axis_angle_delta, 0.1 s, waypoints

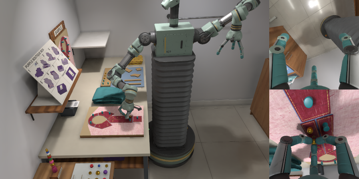R 375 -389 41, -9 -24 -97, 65 -75 13, 11, tips 0 -14 131, 11 6 131, -11 7 131. L 308 330 481, 0 0 -100, 0 -100 0, 142, tips 0 82 147, 71 -41 147, -71 -41 147. Base. Camera 1600 -279 1073, -84 -2 -55, 1 100 -5

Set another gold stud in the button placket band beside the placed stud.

right position: 0.0 0.0 -0.4; gripper: 0.0; thumb: 0.0 0.2 -0.2; index: -0.2 -0.2 -0.2; middle: 0.1 -0.1 -0.1
left position: 0.0 0.0 0.0
base: 0.0 0.0 0.0
